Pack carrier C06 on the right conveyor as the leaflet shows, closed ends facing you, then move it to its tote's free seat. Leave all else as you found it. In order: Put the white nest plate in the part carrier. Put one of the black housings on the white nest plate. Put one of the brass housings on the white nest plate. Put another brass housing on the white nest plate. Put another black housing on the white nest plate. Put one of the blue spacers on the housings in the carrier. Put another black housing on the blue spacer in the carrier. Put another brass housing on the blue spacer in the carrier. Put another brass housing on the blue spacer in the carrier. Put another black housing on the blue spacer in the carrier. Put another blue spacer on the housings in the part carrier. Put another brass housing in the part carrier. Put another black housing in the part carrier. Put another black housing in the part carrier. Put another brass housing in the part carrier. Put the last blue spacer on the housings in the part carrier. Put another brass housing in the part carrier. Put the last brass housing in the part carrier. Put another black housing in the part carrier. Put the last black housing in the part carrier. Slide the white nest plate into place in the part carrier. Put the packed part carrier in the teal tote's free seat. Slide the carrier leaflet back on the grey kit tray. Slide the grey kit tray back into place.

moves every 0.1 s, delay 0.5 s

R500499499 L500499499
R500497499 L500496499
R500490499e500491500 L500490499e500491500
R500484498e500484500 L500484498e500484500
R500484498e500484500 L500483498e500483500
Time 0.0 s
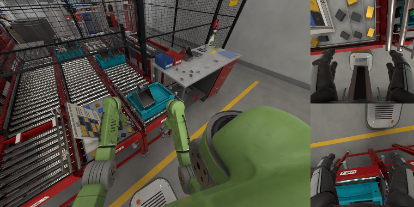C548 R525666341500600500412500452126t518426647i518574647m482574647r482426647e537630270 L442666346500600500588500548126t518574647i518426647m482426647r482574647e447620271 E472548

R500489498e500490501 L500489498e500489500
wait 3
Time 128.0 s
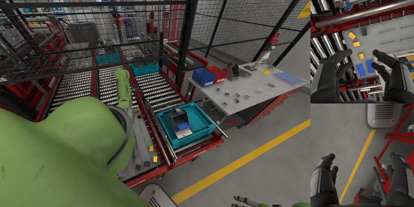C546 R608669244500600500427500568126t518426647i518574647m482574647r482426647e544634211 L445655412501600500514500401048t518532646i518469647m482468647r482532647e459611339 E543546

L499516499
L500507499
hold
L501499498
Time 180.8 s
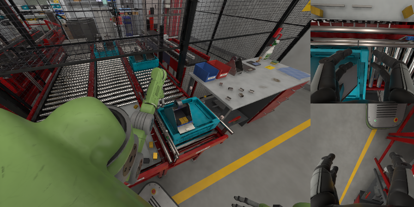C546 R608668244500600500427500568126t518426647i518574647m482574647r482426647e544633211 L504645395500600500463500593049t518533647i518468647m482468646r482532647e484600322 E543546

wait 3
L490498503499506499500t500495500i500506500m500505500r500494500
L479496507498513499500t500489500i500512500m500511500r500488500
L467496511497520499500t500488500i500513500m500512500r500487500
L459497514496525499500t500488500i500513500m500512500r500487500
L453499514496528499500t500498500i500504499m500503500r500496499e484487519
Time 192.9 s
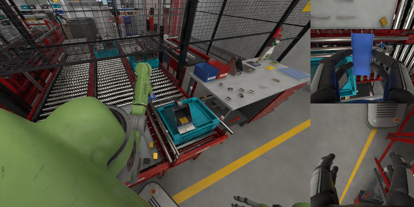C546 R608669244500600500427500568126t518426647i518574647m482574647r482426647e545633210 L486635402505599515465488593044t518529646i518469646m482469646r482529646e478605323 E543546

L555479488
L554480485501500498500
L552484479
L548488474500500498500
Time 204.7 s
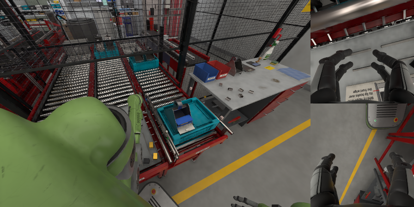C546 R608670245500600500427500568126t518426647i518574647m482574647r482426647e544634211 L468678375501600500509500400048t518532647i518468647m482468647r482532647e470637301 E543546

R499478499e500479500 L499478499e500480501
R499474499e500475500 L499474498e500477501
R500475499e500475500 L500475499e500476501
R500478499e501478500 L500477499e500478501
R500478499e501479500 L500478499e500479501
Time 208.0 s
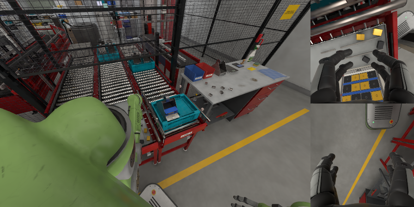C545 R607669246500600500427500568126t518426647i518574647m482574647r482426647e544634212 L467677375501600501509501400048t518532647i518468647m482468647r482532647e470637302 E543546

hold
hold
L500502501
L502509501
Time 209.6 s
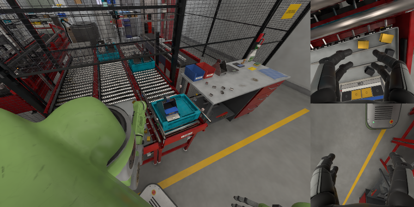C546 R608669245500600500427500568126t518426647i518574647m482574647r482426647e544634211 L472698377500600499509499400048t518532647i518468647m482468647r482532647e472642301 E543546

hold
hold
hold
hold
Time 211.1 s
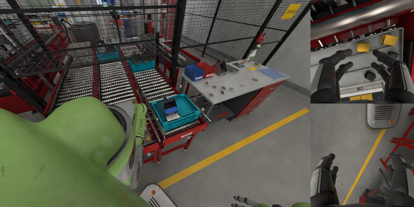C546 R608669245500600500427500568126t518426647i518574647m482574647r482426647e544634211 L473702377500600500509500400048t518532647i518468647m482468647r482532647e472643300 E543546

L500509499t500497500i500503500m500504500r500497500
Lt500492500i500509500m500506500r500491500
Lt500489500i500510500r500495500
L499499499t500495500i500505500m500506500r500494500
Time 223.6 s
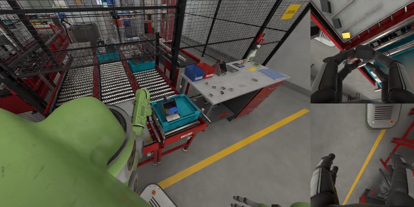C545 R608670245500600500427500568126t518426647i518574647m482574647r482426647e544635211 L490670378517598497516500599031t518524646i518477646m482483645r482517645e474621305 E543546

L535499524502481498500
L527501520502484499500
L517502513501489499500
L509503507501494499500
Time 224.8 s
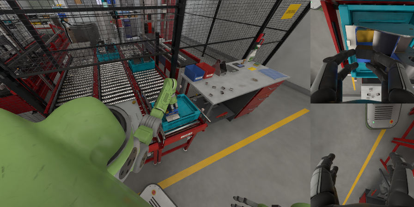C546 R607670244500600500427500568126t518426647i518574647m482574647r482426647e544635210 L535663403519598507464500593031t518524646i518477646m482483645r482517645e493616328 E543546

L500502499499500501500
L500506499498500502500
L500509499
L500510499
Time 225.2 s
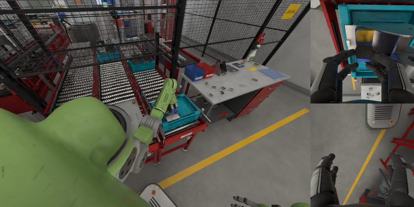C546 R608670244500600500427500568126t518426647i518574647m482574647r482426647e544635210 L535663403519598508464499593031t518524646i518477646m482483645r482517645e493616328 E543546

L499510499
L498507499
L497504497
L496502497
L497501498
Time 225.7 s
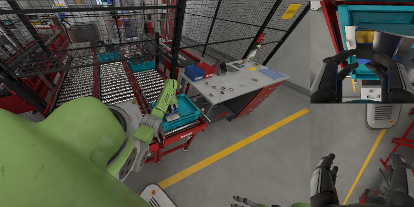C546 R608670244500600500427500568126t518426647i518574647m482574647r482426647e544635210 L535665403517598507464500593031t518524646i518477646m482483645r482517645e494616329 E543546

Lt500497500i500506499
L499501499t500499500i500502500
Lt500501500i500499500m500499500r500501500
Lt500501500i500498500m500498500r500502500
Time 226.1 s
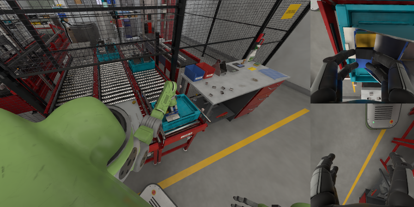C546 R608670244500600500427500568126t518426647i518574647m482574647r482426647e544635210 L535669402517598507464500593031t518524646i518477646m482483645r482517645e493617328 E543546

Lt500502500i500498500m500497500r500503500
Lt500502500i500497500m500497500r500503500
Lt500506500i500495500m500492501r500508501
Lt500507500i500494500m500489501r500511501
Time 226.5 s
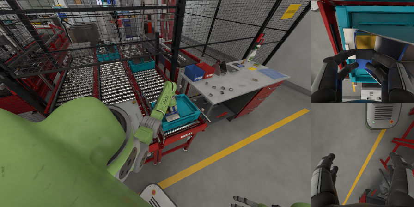C546 R607670244500600500427500568126t518426647i518574647m482574647r482426647e544635211 L534669402517598507464500593032t518524647i518477646m482483645r482517645e493618328 E543546

Lm500489501r500510501
Lt500502500r500507501
L500498499t500499500
L500491499i500499500
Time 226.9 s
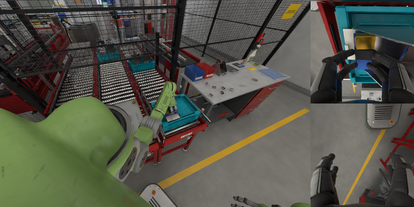C546 R608670244500600500427500568126t518426647i518574647m482574647r482426647e544635210 L534670402517598507464500593037t518527647i518474647m482481645r482519645e493618328 E543546

L500484499r500501500
L500481498r500501500
L499480497500502500500
L492483493500508500500
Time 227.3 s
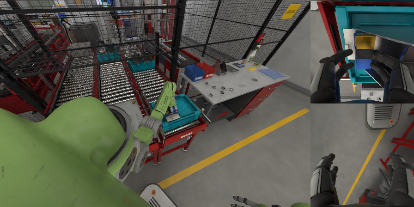C546 R608670244500600500427500568126t518426647i518574647m482574647r482426647e544635210 L534670402517598507464500593049t518533647i518469647m482470646r482530646e493618328 E543546

L484487488501515500500
L475491483501522500500
L469494480501527500500
L465497478501531500500
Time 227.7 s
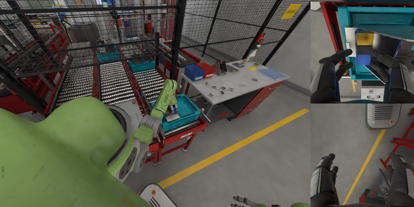C546 R608670244500600500427500568126t518426647i518574647m482574647r482426647e544635210 L534665402517598507464500593048t518532647i518468647m482469646r482531646e493616328 E543546

L464500478501532501500
L462503477501532501500
L460506476501532500500
L456510475501532500500
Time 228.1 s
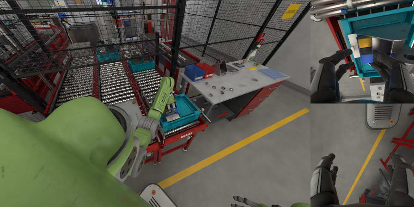C546 R607670244500600500427500568126t518426647i518574647m482574647r482426647e544635210 L528658398518598505484498599048t518532647i518468647m482469646r482532646e489615325 E543546

L453514473500532500500
L451518473500530500500
L450521473500528500500
L451523473500527500500e488507480
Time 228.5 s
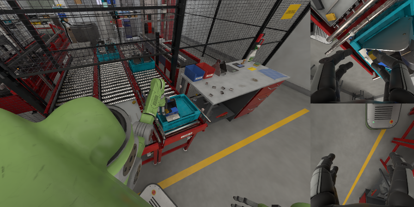C546 R608670244500600500427500568126t518426647i518574647m482574647r482426647e544635211 L513658388519598498531496595048t518532647i518468647m482469646r482532646e482615317 E543546

L453526473500526500500e490513481
L456528471500526500500
L458530469500527501500
L463533466500528501500
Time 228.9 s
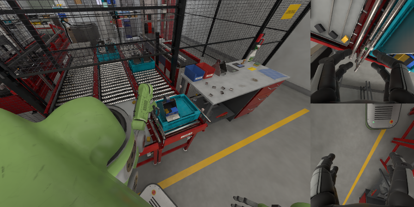C546 R608670245500600500427500568126t518426647i518574647m482574647r482426647e544635211 L493664377518598492571493570048t518532647i518468647m482469646r482532646e474615307 E543546

L468535464500529501500
L474535465500528501500
L480533468500526501500
L485528473500522501500
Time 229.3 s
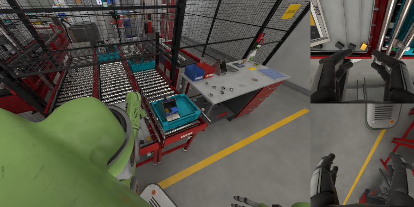C546 R608669245500600500427500568126t518426647i518574647m482574647r482426647e545634211 L472674365514598486593492537048t518532647i518468647m482469646r482532646e470618297 E543546

L489523478500517501500
L494518487500510501500
L497512494500504500500
L499507497
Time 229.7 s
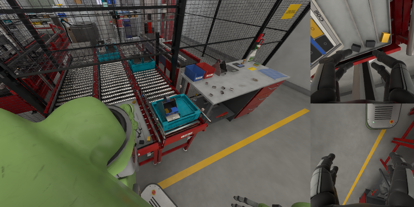C545 R608669245500600500427500568126t518426647i518574647m482574647r482426647e545634211 L458689351507598482600492495048t518532647i518468647m482469646r482532646e470620287 E543546

hold
hold
hold
hold
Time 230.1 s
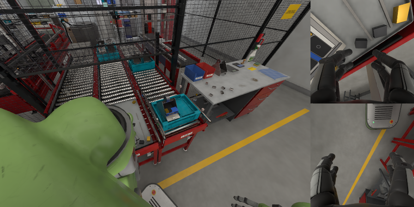C545 R608669245500600500427500568126t518426647i518574647m482574647r482426647e544634211 L453700342501598481595493470048t518532647i518468647m482469646r482532646e471623281 E543546

L499508500501501501500
L499516501
L499519501
L499519500
L500515499
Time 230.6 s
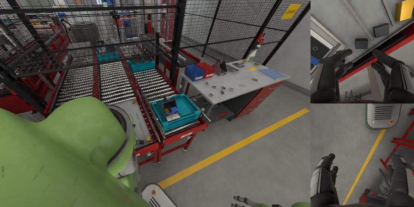C545 R608669245500600500427500568126t518426647i518574647m482574647r482426647e545634211 L452702341501598481595493469048t518532647i518468647m482469646r482532646e471624280 E543546

L500509499t500497500i500503500m500502500r500497500
L499504500t500491500i500509500m500508500r500492500
Lt500498500i500503500m500502500r500497500
Lt500495499i500508499m500508499r500493499
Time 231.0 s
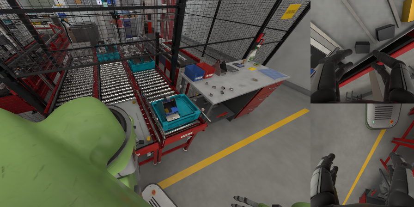C545 R608669245500600500427500568126t518426647i518574647m482574647r482426647e545634211 L452708342500598481594493468048t518532647i518468647m482469646r482532646e471626281 E543546

Lt500499499i500500499m500502500r500497500
Lt500499500m500504501r500496501
Lm500503501r500496501
Lt500497499i500507499m500504499r500497499
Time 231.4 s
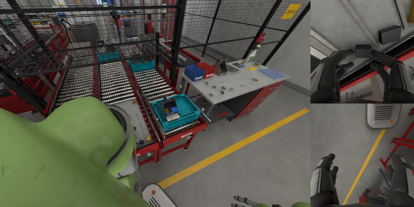C545 R608669245500600500427500568126t518426647i518574647m482574647r482426647e545634211 L452712342500598481594494468039t518527647i518472647m482472646r482528646e471628282 E543546

L500498499t500495499i500509499m500505498r500495498
L500491499t500494499i500510499m500505498r500495498e500494499
L500483500
L502479502500497500500t500495499
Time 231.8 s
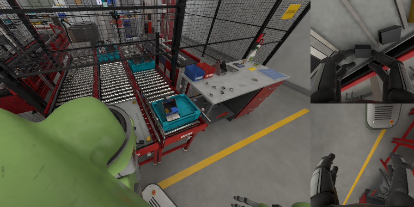C545 R608669245500600500427500568126t518426647i518574647m482574647r482426647e545634211 L452712342500598482594494468039t518527647i518472646m482476647r482524647e471628282 E543546

L504479506500493500500i500507498m500502500r500498500
L507477514499485500500
L511475522499478500500
L515473527499473500500
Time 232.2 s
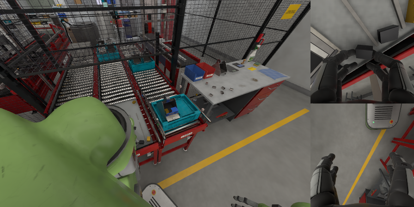C545 R608670245500600500427500568126t518426647i518574647m482574647r482426647e545635211 L452710341500598482594494468032t518524646i518476646m482481645r482519645e471627282 E543546

L517470530499469501500
L519468530499468501500
L522468530499469500500
L528468530499469500500
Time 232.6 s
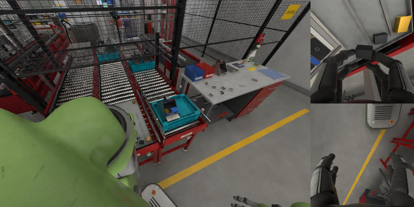C545 R608670245500600500427500568126t518426647i518574647m482574647r482426647e544635211 L455700347503598482599494484031t518524646i518476646m482483645r482516645e470624283 E543546

L533468530500470500500
L539469528500473499500
L543470526499476499500
L546472523499480500500
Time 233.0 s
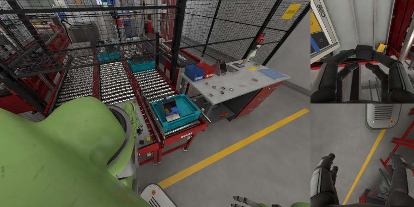C546 R608670245500600500427500568126t518426647i518574647m482574647r482426647e545634211 L463687359510598484595496530031t518524646i518476646m482483645r482516645e469622292 E543546

L548476521500482500500
L550479521500481500500
L551481521500479499500
L551484522500476499500
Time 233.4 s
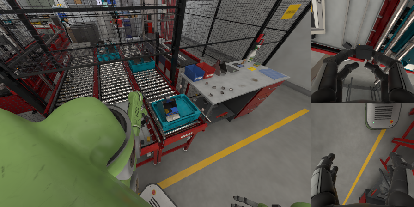C545 R608670245500600500427500568126t518426647i518574647m482574647r482426647e545634211 L479674373516598488573496568031t518524646i518476646m482483645r482516645e471620302 E543546

L551488524499473500500
L549493524499470500500
L546497524500469499500
L542499521500471499500
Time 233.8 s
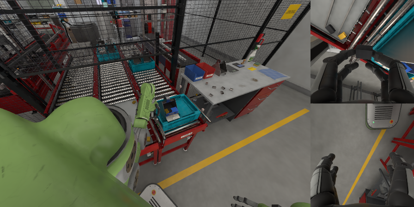C546 R608670245500600500427500568126t518426647i518574647m482574647r482426647e544634211 L501664383518598492550498587031t518524646i518476646m482484645r482516645e476618312 E543546

L537500519500473499500
L530501516500477499500
L522502513500482499500
L514504509501488499500
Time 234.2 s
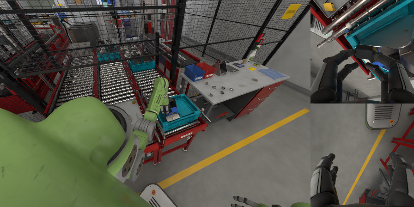C546 R608670245500600500427500568126t518426647i518574647m482574647r482426647e544634211 L521660393519598496516500599031t518524646i518476646m482484645r482516645e486617324 E543546

L507506505501494499500
L501505502501497499500
L499501500
hold
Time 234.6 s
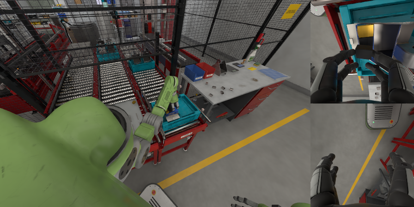C546 R607670244500600500427500568126t518426647i518574647m482574647r482426647e544634210 L539660402520598503472503596031t518524646i518476646m482484645r482516645e495615331 E543546

hold
hold
L499503500499500501500
L498507500498499501500
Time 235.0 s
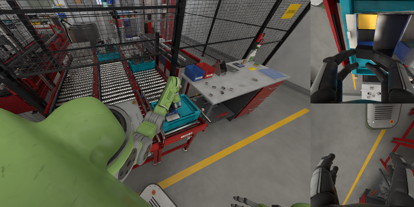C546 R607670244500600500427500568126t518426647i518574647m482574647r482426647e544634210 L542662405520598505463502593031t518524646i518476646m482484645r482516645e497615333 E543546

L498509500
L498510499
L498510498
L498508498
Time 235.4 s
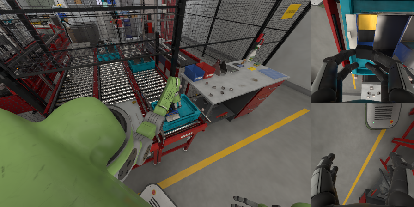C546 R608670244500600500427500568126t518426647i518574647m482574647r482426647e544634210 L542662405520598506463502593031t518524646i518476646m482484645r482516645e497615333 E543546

L498504498
L497502498
L497501498
L498501498t500497500i500506499
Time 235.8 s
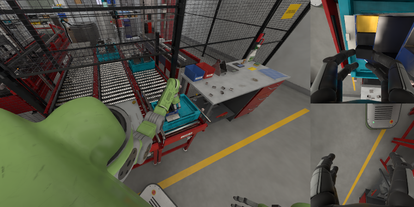C546 R607670244500600500427500568126t518426647i518574647m482574647r482426647e544634210 L542667405519598504463504593031t518524646i518476646m482484645r482516645e497615333 E543546

Lt500499500i500502500
Lt500501500i500499500m500499500r500501500
Lt500502500i500499500m500498500r500502500
Lt500502500i500498500m500497500r500503500
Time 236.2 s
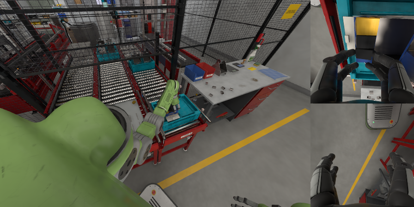C546 R607670244500600500427500568126t518426647i518574647m482574647r482426647e544634210 L541669405519598504463504593031t518524646i518476646m482484645r482516645e497617333 E543546

Lt500502500i500497500m500497500r500503500
Lt500506500i500494500m500492501r500508501
Lt501509500i500494500m500489501r500512501
Lt501509500m500489501r500511501
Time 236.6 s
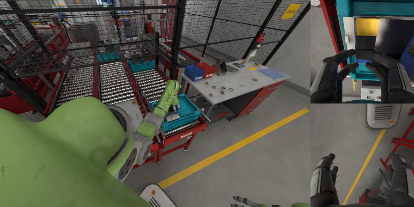C546 R607670244500600500427500568126t518426647i518574647m482574647r482426647e544634210 L541669405519598504463503593033t518524646i518476647m482483645r482516645e496617332 E543546

Lt501503500r500508501
L500497499t500498500m500496501
L500486499
L500474499r500501500
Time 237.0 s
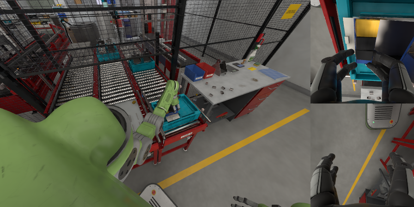C546 R608670244500600500427500568126t518426647i518574647m482574647r482426647e544634210 L541669405519598504463504593042t518529646i518472647m482478645r482522645e496617332 E543546

L496467498500499501500m500499500
L488464497499497501500
L473466497499494502500
L459470498499491503500t500497500i500503500m500503500r500497500
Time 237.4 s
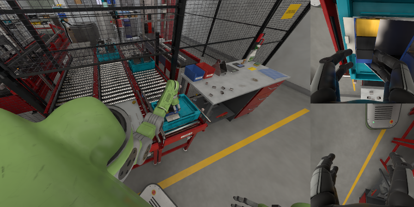C546 R608670244500600500427500568126t518426647i518574647m482574647r482426647e544634210 L541668405519598504463504593049t519533646i518468647m482469646r482531647e496617332 E543546

L449477501498489503500t500495500i500505500m500505500r500495500
L444483504498488504500i500505500
L442489507498488504500t500498500i500501500m500501500r500499500
L442494511498487504500t500496499i500506498m500506499r500494499
